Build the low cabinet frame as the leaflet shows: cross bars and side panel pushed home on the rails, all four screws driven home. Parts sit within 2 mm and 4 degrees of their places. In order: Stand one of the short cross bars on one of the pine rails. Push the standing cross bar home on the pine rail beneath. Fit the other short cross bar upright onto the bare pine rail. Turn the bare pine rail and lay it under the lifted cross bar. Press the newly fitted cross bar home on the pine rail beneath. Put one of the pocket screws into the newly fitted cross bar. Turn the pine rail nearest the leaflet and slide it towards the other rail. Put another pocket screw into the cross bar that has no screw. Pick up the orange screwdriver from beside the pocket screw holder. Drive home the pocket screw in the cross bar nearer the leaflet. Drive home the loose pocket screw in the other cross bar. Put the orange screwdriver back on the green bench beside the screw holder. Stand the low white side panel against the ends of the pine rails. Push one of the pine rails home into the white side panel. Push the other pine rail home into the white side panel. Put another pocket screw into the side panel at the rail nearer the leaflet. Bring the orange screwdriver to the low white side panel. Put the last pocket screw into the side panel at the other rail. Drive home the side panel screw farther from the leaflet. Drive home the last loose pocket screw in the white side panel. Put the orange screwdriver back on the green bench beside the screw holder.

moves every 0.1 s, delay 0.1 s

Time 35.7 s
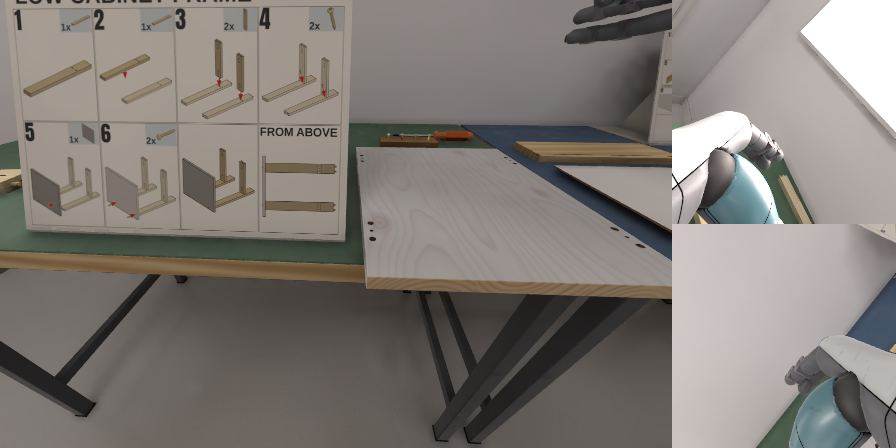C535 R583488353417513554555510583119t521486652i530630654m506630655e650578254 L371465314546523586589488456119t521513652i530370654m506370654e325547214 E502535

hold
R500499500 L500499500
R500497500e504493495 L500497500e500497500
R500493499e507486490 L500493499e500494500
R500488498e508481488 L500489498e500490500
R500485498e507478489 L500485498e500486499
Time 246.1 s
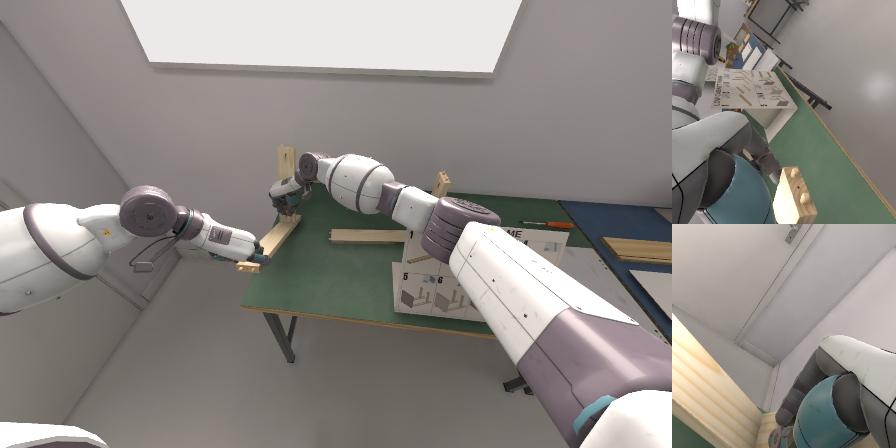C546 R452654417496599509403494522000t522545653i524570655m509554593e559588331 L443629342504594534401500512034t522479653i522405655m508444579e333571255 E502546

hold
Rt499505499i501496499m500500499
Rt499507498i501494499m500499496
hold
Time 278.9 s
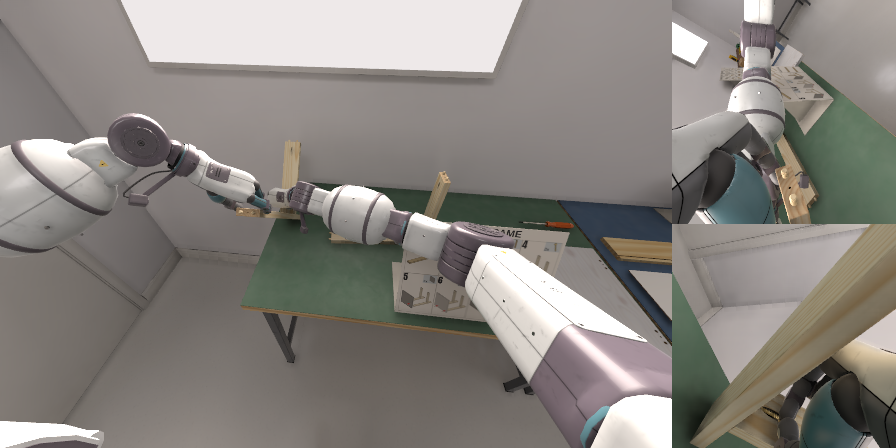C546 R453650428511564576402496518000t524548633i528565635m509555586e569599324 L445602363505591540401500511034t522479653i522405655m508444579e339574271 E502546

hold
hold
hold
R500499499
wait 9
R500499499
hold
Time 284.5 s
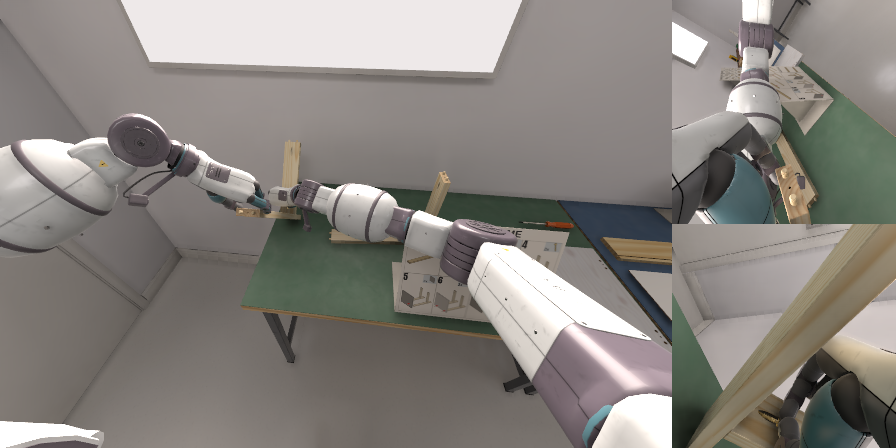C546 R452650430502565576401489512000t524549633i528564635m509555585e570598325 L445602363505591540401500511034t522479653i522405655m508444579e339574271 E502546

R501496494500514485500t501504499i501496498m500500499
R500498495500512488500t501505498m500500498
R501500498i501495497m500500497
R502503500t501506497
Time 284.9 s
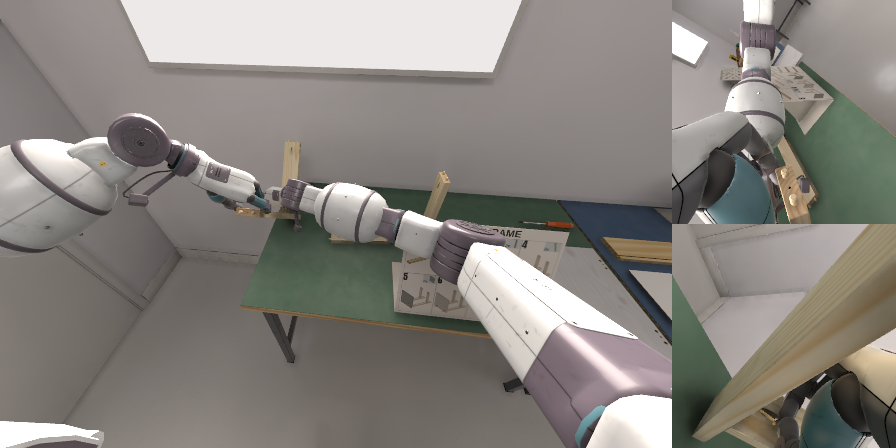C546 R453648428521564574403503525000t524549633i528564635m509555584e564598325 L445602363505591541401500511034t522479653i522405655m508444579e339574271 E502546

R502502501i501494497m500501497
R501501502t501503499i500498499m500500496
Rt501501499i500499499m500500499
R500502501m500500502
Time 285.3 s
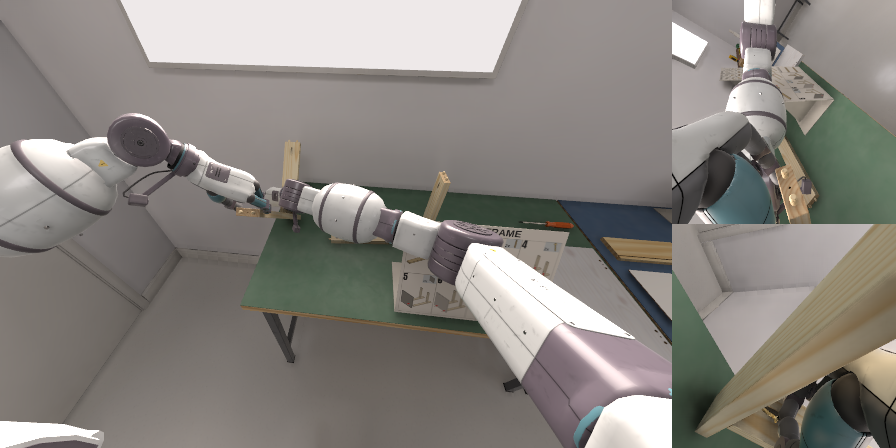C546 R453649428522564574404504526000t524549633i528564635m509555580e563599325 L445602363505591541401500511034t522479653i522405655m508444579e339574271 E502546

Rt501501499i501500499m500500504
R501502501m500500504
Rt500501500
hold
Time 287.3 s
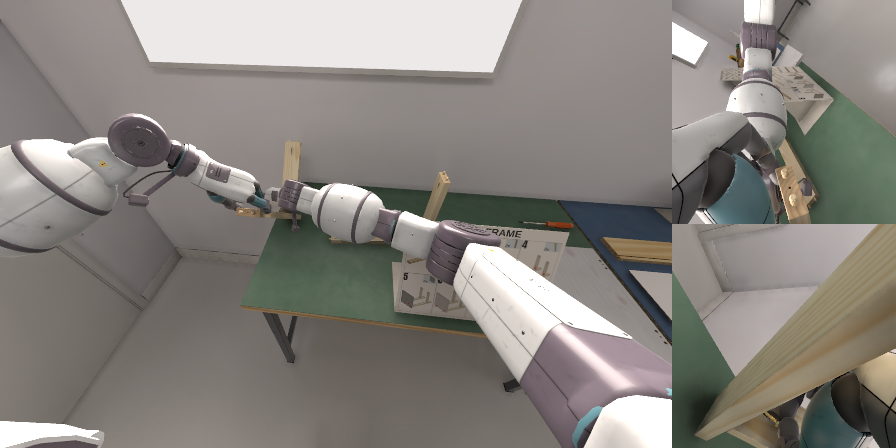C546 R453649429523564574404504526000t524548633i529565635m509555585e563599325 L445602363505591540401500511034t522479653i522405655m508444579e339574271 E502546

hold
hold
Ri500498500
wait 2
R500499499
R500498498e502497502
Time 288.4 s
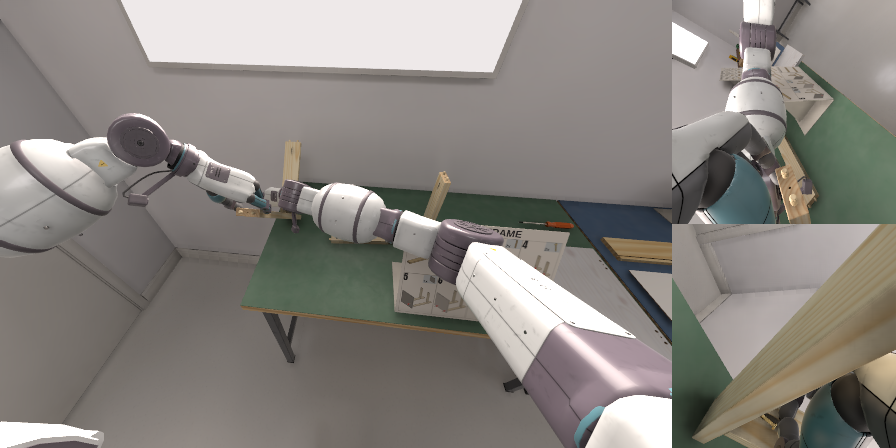C546 R453648427520563575403502524000t524548632i528565635m509555585e564598325 L446602363505591540401500511034t522479653i522405655m508444579e340574271 E502546

R502503496501490511500t500494501i498509501m499500507
R502503498501492509500i499506500
Rm500500502
R499500500t500499500
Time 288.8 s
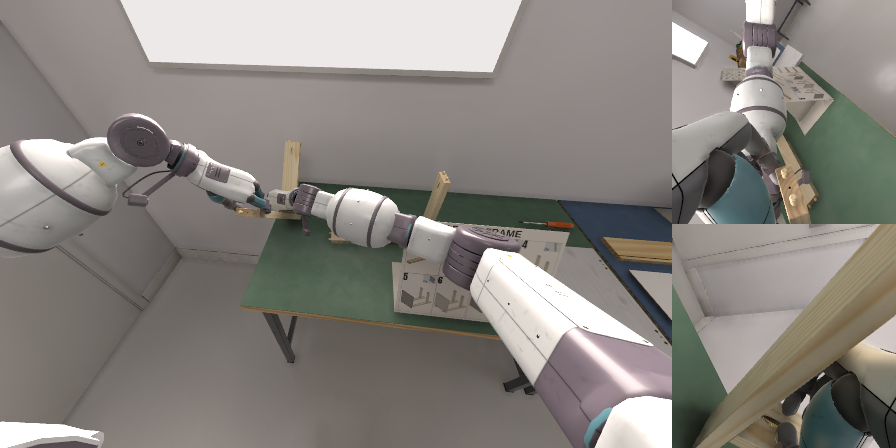C546 R452649426504564577401490513001t524543633i527574635m508555593e571600323 L445602363505591540401500511034t522479653i522405655m508444579e339574271 E502546

hold
hold
R502503500500503504500
R503506501500506507500
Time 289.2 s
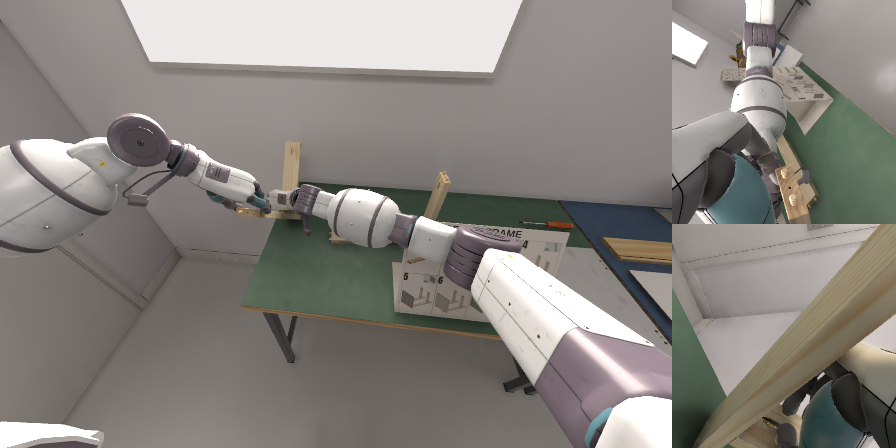C546 R452649426503564577401489513002t524542633i527575635m508554593e572600323 L446602363505591540401500511034t522479653i522405655m508444579e340574271 E502546

R502510501500505506500
R501505503
R501503504
R500503502
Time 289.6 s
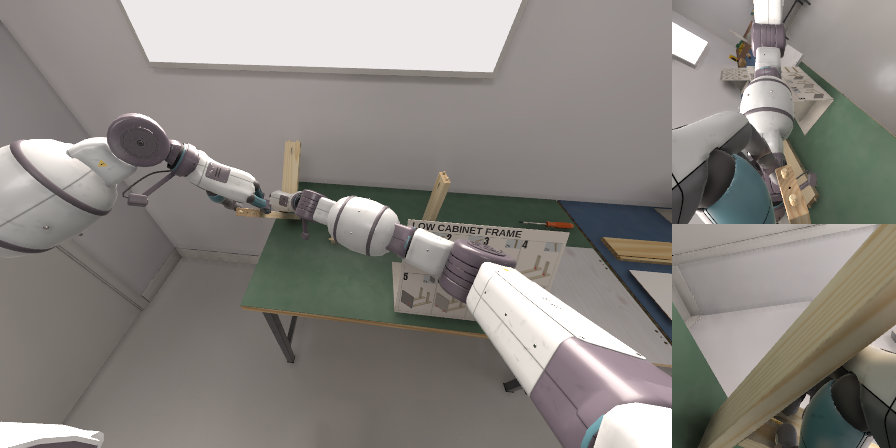C546 R453652427503564577403483518002t524542633i527575635m508554593e571607319 L445602363505591541401500511034t522479653i522405655m508444579e339574271 E502546

R500503501
hold
R501501501
hold
R500501500
hold
Rt500499501
Rt500503500i500497500
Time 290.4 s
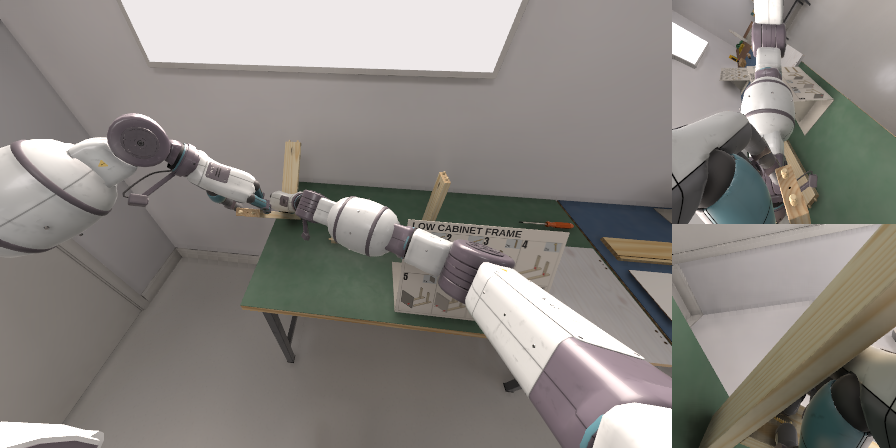C546 R453653427503564577403483518002t524542633i527575635m508554593e571607319 L445602363505591540401500511034t522479653i522405655m508444579e339574271 E502546

Rt500505500i500496500
Ri500496500
Rt500504500i500496500
Rt500503501i500496501
Ri500496501
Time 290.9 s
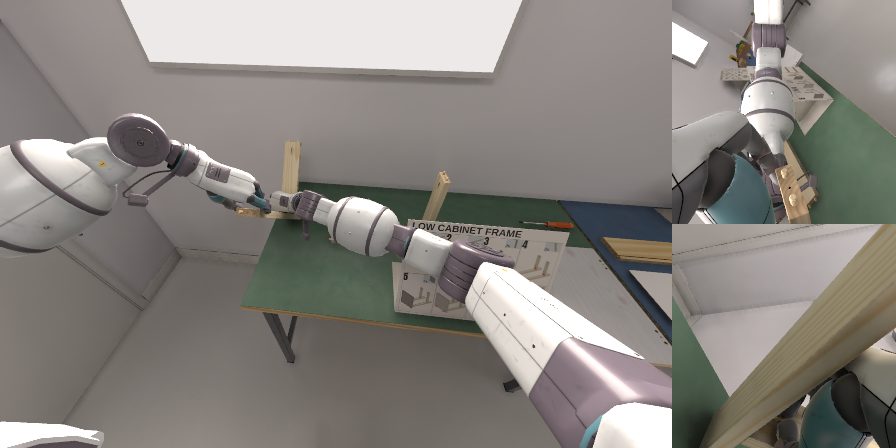C546 R453653427503564577403483518000t524547633i527570635m508554593e571607319 L445602363505591540401500511034t522479653i522405655m508444579e339574271 E502546

Rt500503500i500496500
Rt500501499i500499499m500500499
Rt501504498i501496498m500500496
hold
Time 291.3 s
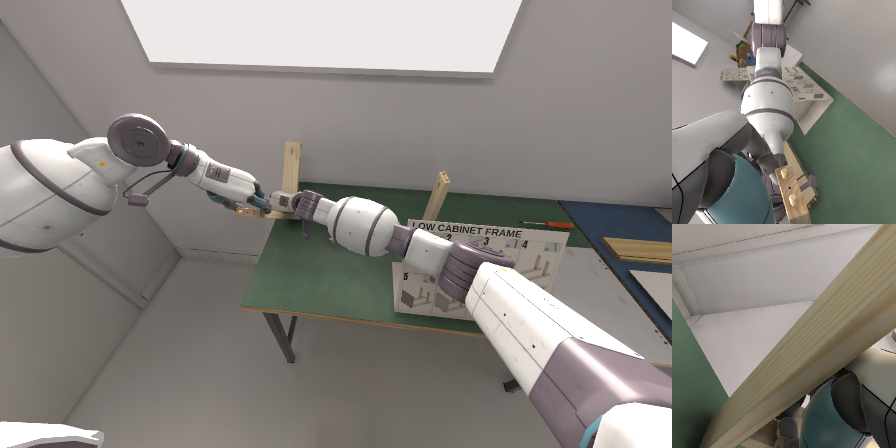C546 R453653427503564577403483518000t524549634i527568636m508554593e571607319 L445602363505591540401500511034t522479653i522405655m508444579e339574271 E502546

Rm500500496
Rm500500496
Rm500500496
Rm500500496
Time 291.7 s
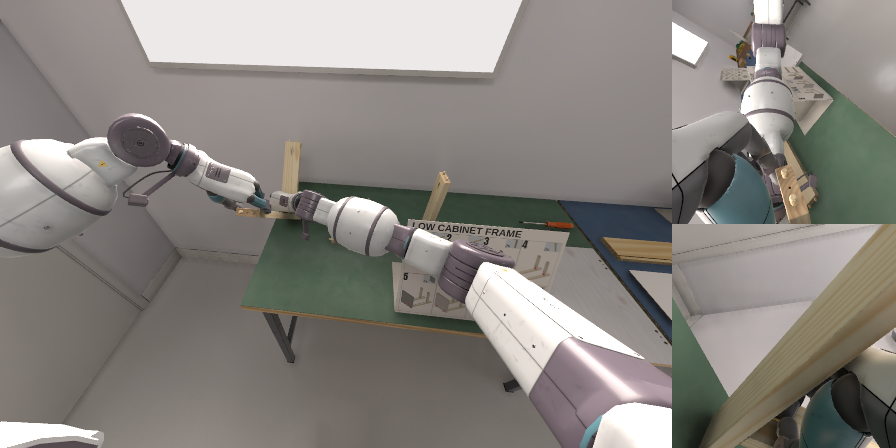C546 R453653427503564577403483518000t524549634i528568635m508555588e571607319 L445602363505591540401500511034t522479653i522405655m508444579e339574271 E502546

hold
Rm500500496
R500500500500499499500
R499499500500497497500
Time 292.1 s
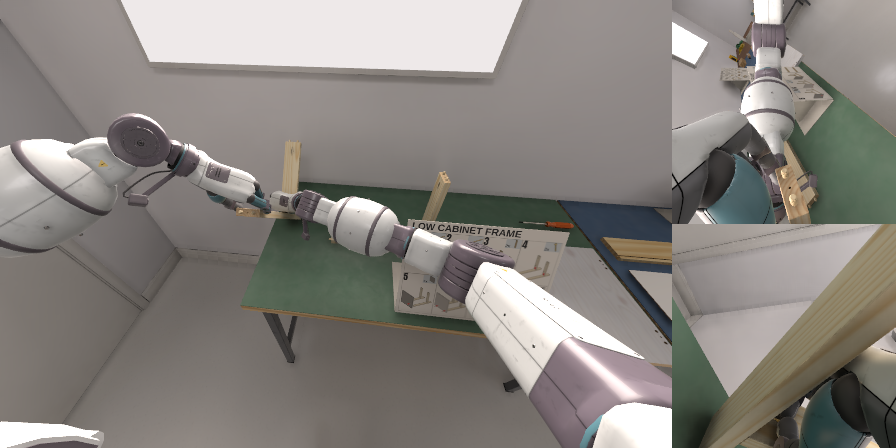C546 R453653427503564577403483518000t524549634i528568635m508555583e571607319 L445602363505591540401500511034t522479653i522405655m508444579e339574271 E502546

R498499500499496495500
R497498501498496495500
R497498500497496495500
R498498500497496496500
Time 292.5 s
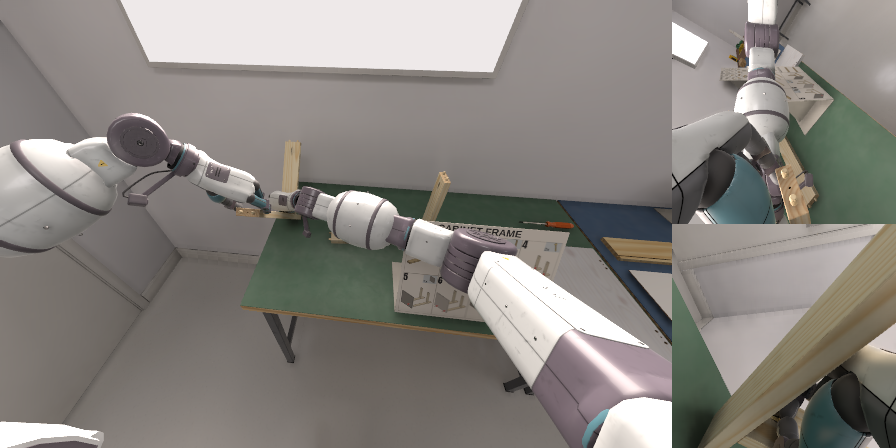C546 R452652427503565576401489513000t524549633i528567636m508555581e571602322 L445602363505591540401500511034t522479653i522405655m508444579e339574271 E502546

hold
hold
Rt500502499i500498499m500500501
Rm500500502
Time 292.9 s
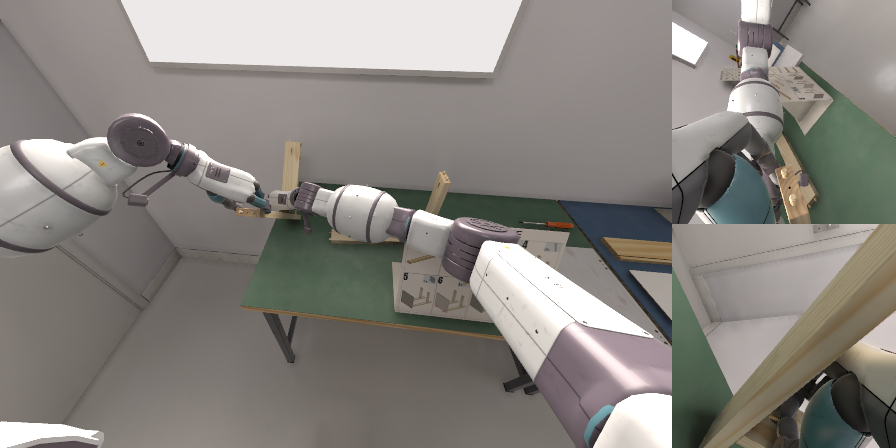C546 R452652427503566575401492510000t524549633i528567636m509555581e571597325 L445602363505591540401500512034t522479653i522405655m508444579e339574271 E502546

R500500500m500500503
R500500500499499499500
R500500500499498498500
R501499500500498498500
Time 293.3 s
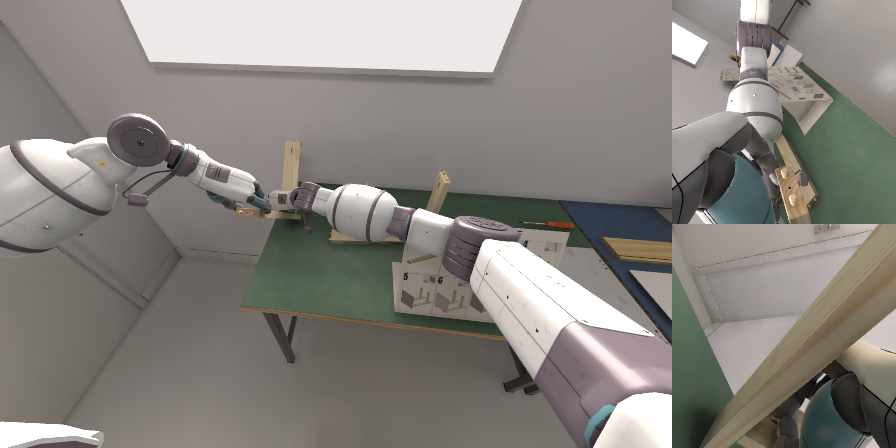C546 R452652427503567574401493510000t524549633i527567636m509555584e571596326 L445602363505591540401500511034t522479653i522405655m508444579e339574271 E502546

R501501499
hold
hold
Rm500500501
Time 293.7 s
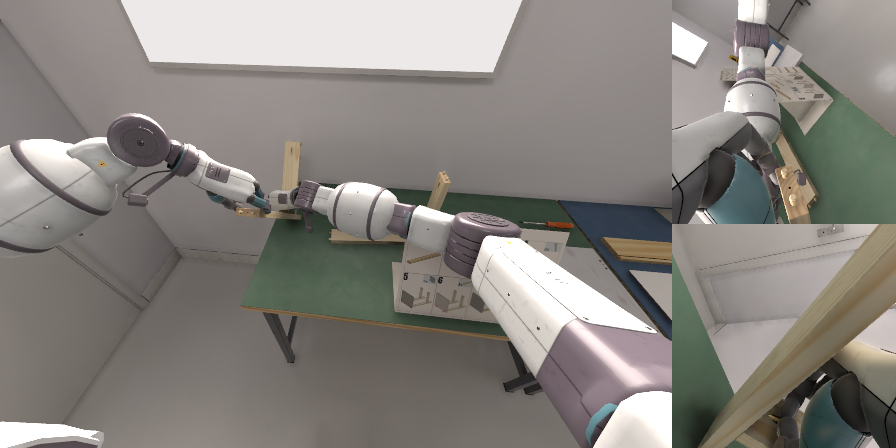C546 R452652427502567575401494508000t524549633i527567636m509555584e571594326 L445602363505591540401500511034t522479653i522405655m508444579e339574271 E502546

hold
hold
R500501499
hold
hold
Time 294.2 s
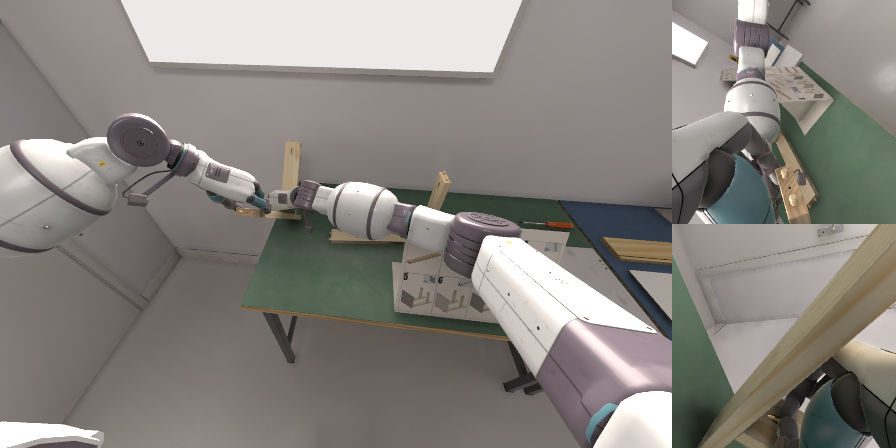C546 R452652427502567575401494508000t524549633i527567636m509555585e571594326 L445602363505591540401500511034t522479653i522405655m508444579e339574271 E502546

hold
hold
R500501499
hold
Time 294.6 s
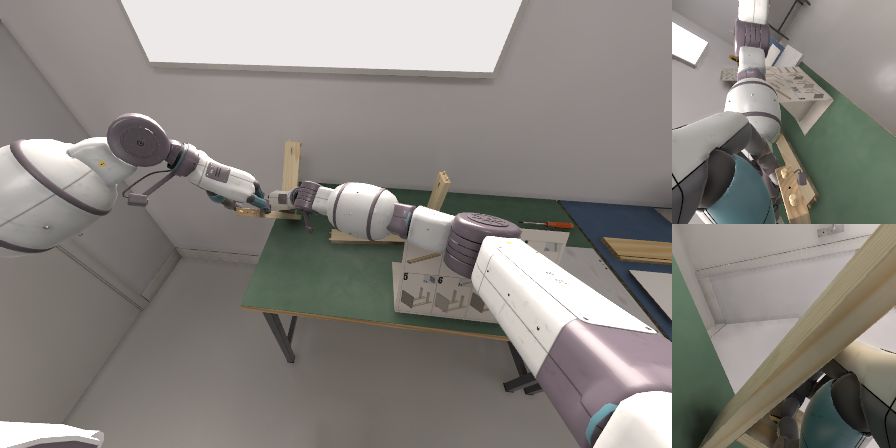C546 R452652427503567575401494508000t524549633i527567636m509555585e571594326 L445602363505591540401500511034t522479653i522405655m508444579e339574271 E502546

hold
hold
hold
R499499499
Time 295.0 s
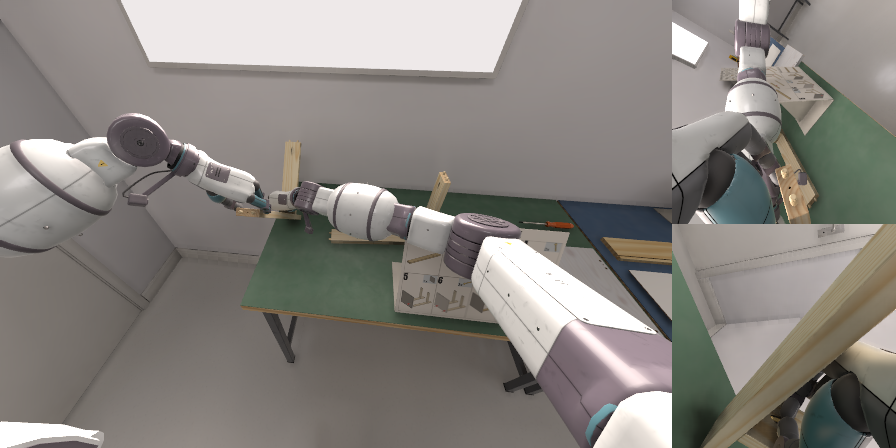C546 R452653427503567575401494508000t524549633i527567636m509555585e571594326 L445602363505591540401500511034t522479653i522405655m508444579e339574271 E502546

R499499498
hold
hold
hold
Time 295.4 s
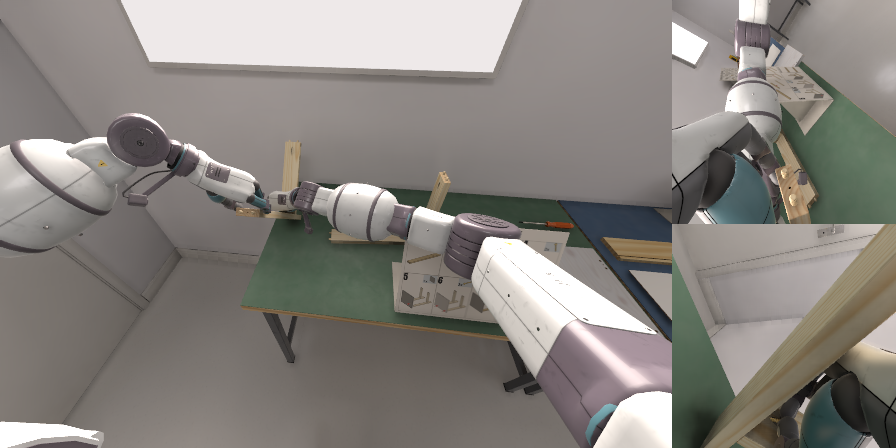C546 R452652426503567575401494508000t524549633i527567636m509555585e571595326 L445602363505591540401500511034t522479653i522405655m508444579e339574271 E502546

R500500499
hold
R500500498
hold
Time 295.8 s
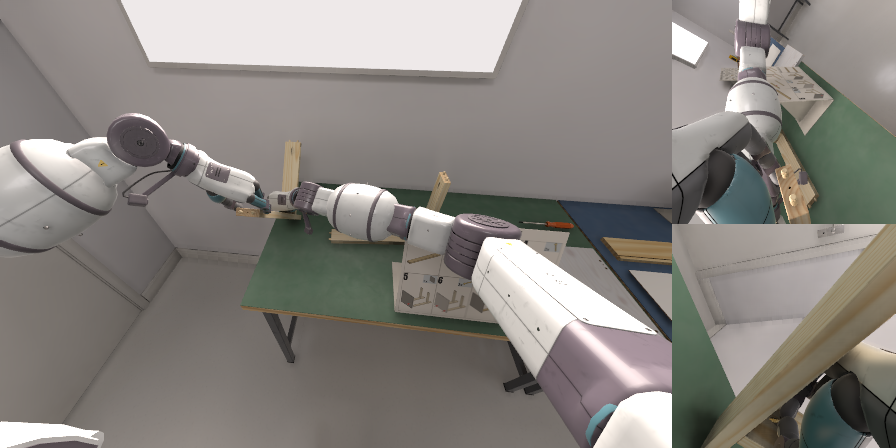C546 R452652426503567575401494508000t524549633i527567636m509555585e571595326 L445602363505591540401500511034t522479653i522405655m508444579e339574271 E502546

hold
hold
hold
hold
R500501500
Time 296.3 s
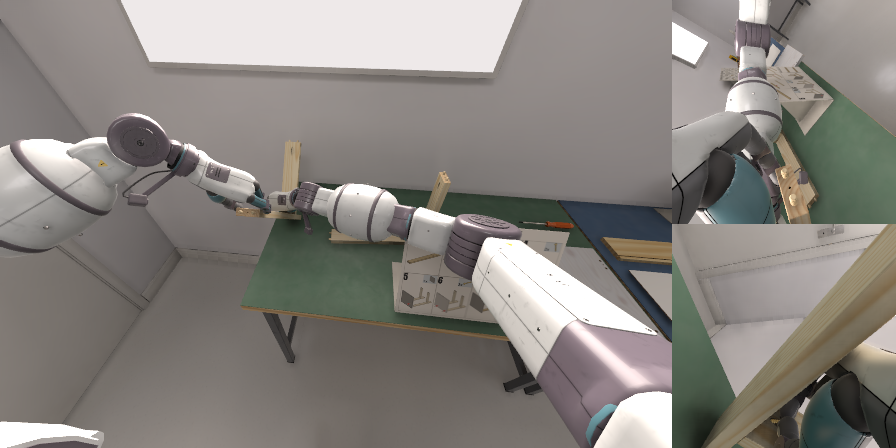C546 R452652426503567575401494508000t524549633i527567636m509555585e571595326 L445602363505591540401500511034t522479653i522405655m508444579e339574271 E502546

hold
hold
hold
hold
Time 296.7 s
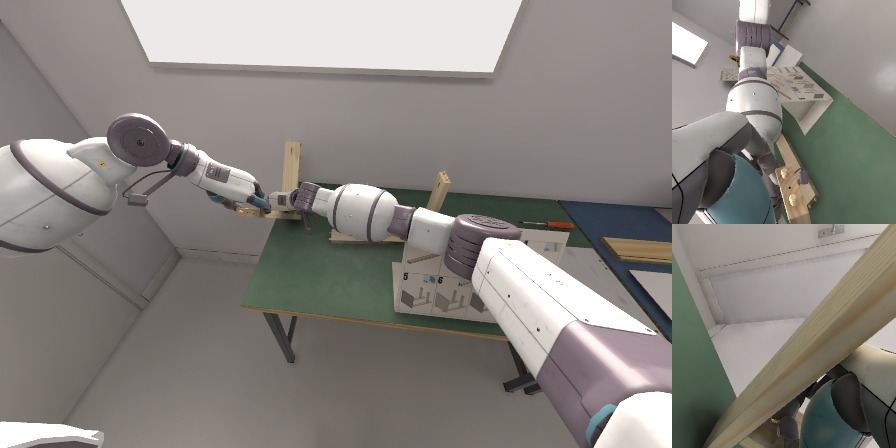C546 R452653426502567575401494508000t524549633i527567636m509555585e571595326 L445602363505591540401500511034t522479653i522405655m508444579e339574271 E502546

R500501500
hold
R500501501
hold
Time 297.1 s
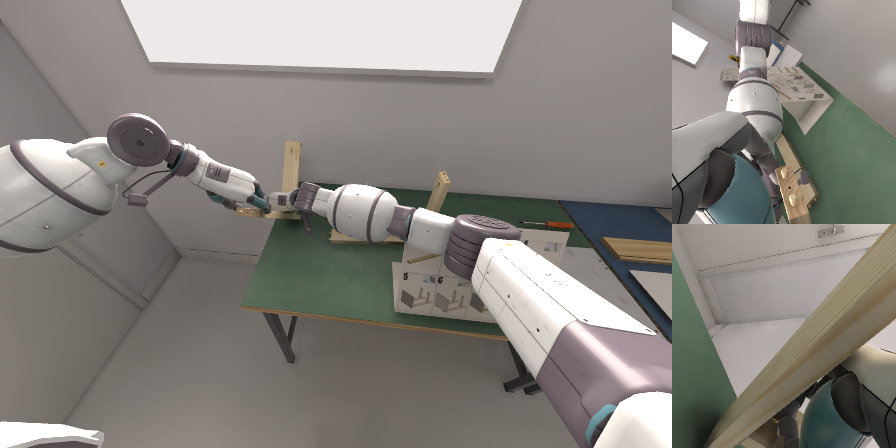C546 R452653426502567575401494508000t524549633i527567636m509555585e571595326 L445602363505591540401500511034t522479653i522405655m508444579e339574271 E502546

hold
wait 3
R501501500
hold
hold
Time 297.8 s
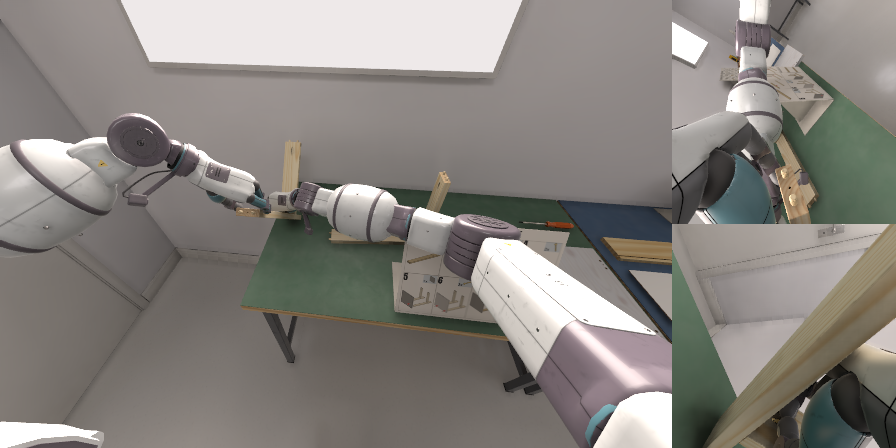C546 R452653426502567575401494508000t524549633i527567636m509555585e571595326 L445602363505591540401500511034t522479653i522405655m508444579e339574271 E502546

hold
hold
R500499501
hold
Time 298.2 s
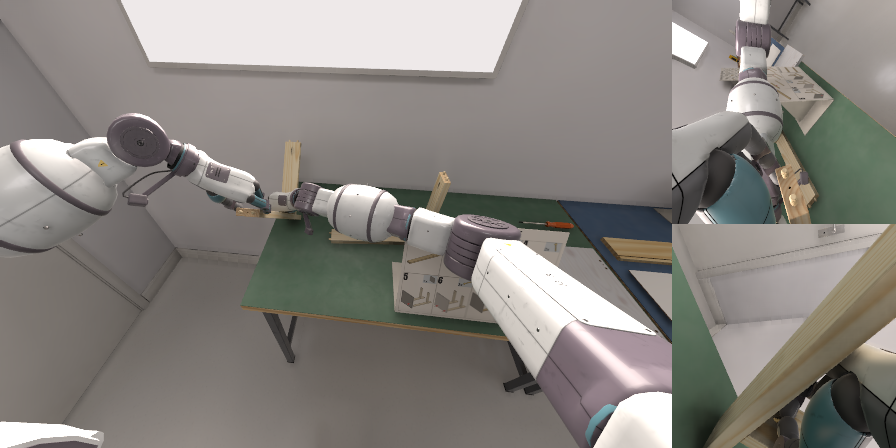C546 R452653426502567575401494508000t524549633i527567636m509555585e571595326 L445602363505591540401500511034t522479653i522405655m508444579e339574271 E502546

hold
hold
R499500500
R498500500
hold
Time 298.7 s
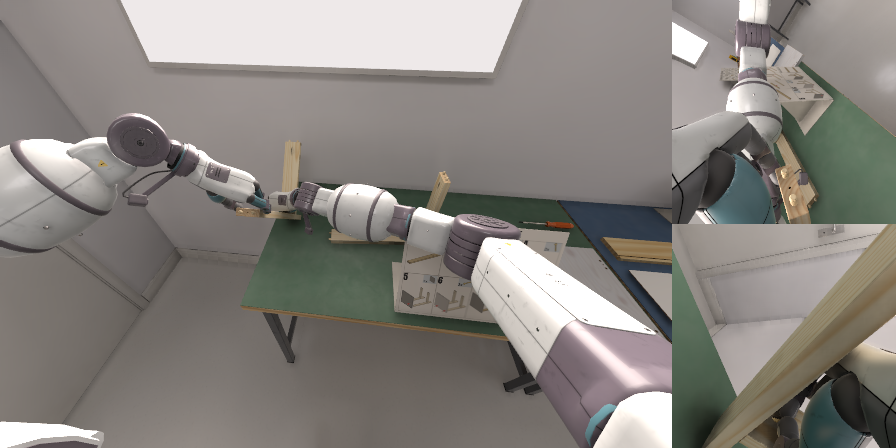C546 R452653426502567575401494508000t524549633i527567636m509555585e571595326 L445602363505591540401500511034t522479653i522405655m508444579e339574271 E502546

hold
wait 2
R501500499
R501499499
R501499499
